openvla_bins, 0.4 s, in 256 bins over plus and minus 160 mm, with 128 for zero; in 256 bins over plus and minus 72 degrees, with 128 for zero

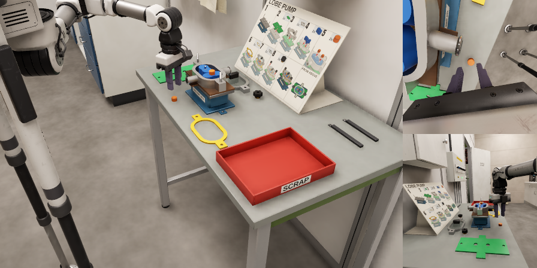R -94 -174 1217, 3 81 59, -58 49 -65, 32. Camera 633, -3 -81 -58

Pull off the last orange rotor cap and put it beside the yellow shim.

174 86 88 128 147 142 74
